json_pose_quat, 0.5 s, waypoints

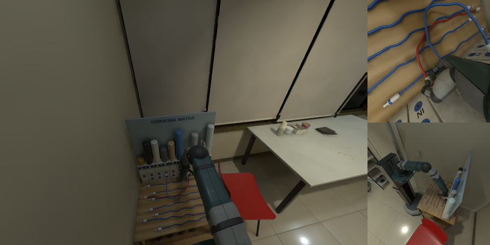R 634 -1 831, 24 -58 -78, -9 78 -61, 0, tips 19 36 106, 18 58 107, 7 45 63. Camera 28 156 1775, 83 -16 -54, -19 -98 0
{"arm": {"position": [0.634, -0.001, 0.831], "rotation": [0.103, -0.080, 0.939, -0.318], "gripper": 0.000, "thumb": [0.019, 0.036, 0.106], "index": [0.018, 0.058, 0.107], "middle": [0.007, 0.045, 0.063]}}

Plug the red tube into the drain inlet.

{"arm": {"position": [0.641, 0.000, 0.831], "rotation": [0.104, -0.083, 0.939, -0.317], "thumb": [0.020, 0.052, 0.096], "index": [0.022, 0.041, 0.097]}}
